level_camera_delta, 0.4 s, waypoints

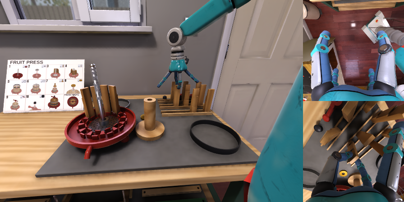R 132 164 552, 11 99 1, 5 0 -100, 9, tips 0 -12 123, 96 0 109, 0 11 124, -96 0 108. L -441 -104 -68, 0 100 0, 70 0 72, 126, tips 0 73 123, 73 0 123, 0 -73 123, -73 0 123. Base. Head -46 24. Camera 299, 0 41 91, 100 0 0

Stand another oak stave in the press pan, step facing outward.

R501486500500500500491t500521486i492500506m500470477r508500506 L500500500 B500500500
